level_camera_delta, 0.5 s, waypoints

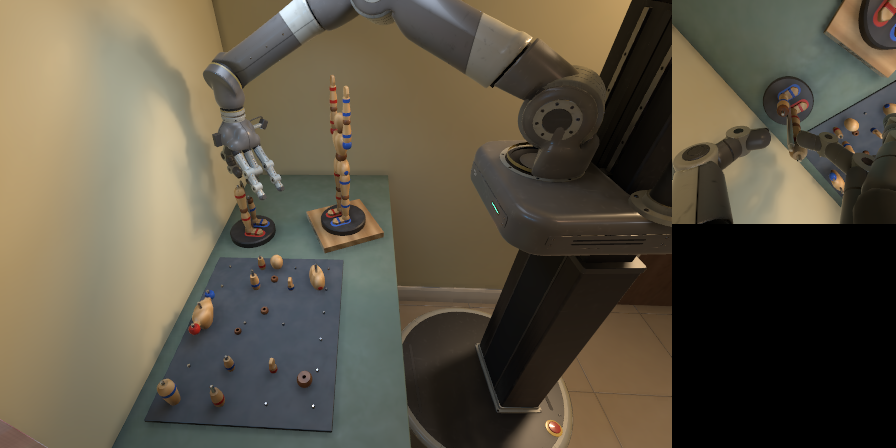R -282 506 838, -5 100 -4, 73 1 -68, 31, tips 0 -28 158, 30 124 157, 0 26 160, -30 125 157. Base. Camera 692, -2 63 78, 100 4 0

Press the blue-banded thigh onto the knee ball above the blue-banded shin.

R499493500500500500510t500491508i500500500m500509508r500499500 B500500500
